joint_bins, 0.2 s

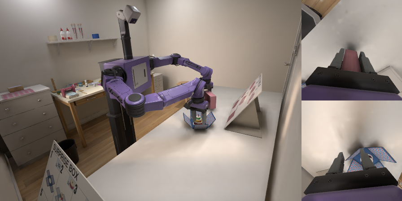R joints 70 33 107 89 -72 -108 16, 554 -115 100, 6 8 -99, -95 31 -3, 49. L joints 94 62 70 91 -65 -87 -7, 534 360 66, 3 1 -100, 88 48 3, 47. Torso joints 750. Camera 672 -899 552, -44 82 -37, 90 44 -9

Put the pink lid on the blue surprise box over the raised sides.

95 158 151 165 107 178 110 172 130 133 125 159 80 148 160 96 128
